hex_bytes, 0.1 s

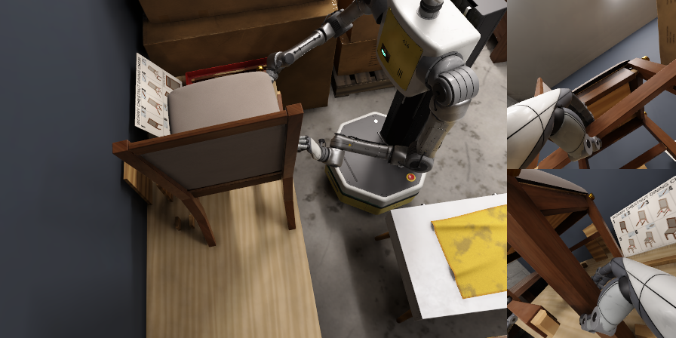R -84 1416 980, 22 37 -90, -97 0 -23, 43, tips 14 20 134, 25 80 135, 7 79 135, -11 44 71. L 1 1363 755, -100 -1 -4, -1 100 -3, 21, tips 15 -31 134, 21 -69 135, 6 -68 135, -12 -67 131. Base. Camera 1598, -9 90 43, 100 10 0

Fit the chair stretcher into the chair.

800800800800800800A2E8038148018007EF8008008238018008008007F47F3823800800800EFE800800800800800800800800800800800800800800800
